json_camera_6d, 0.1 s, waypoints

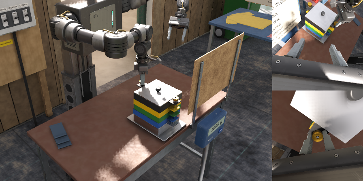R 33 -52 1574, 0 83 55, 8 55 -83, 29. L 226 -300 1635, -23 96 -17, -95 -18 26, 71. Base. Camera 1049, 1 -83 -55
{"right": {"position": [0.033, -0.052, 1.574], "rotation": [0.997, -0.042, 0.071, 0.082, 0.549, -0.832], "gripper": 0.029}, "left": {"position": [0.226, -0.300, 1.635], "rotation": [-0.218, -0.215, -0.952, -0.949, -0.179, 0.258], "gripper": 0.071}, "base": [0.000, 0.000, 0.000]}

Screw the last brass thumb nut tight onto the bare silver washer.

{"right": {"position": [0.033, -0.052, 1.574], "rotation": [0.997, -0.041, 0.071, 0.082, 0.549, -0.832], "gripper": 0.045}, "left": {"position": [0.226, -0.300, 1.635], "rotation": [-0.222, -0.214, -0.951, -0.949, -0.177, 0.261], "gripper": 0.071}, "base": [0.000, 0.000, 0.001]}
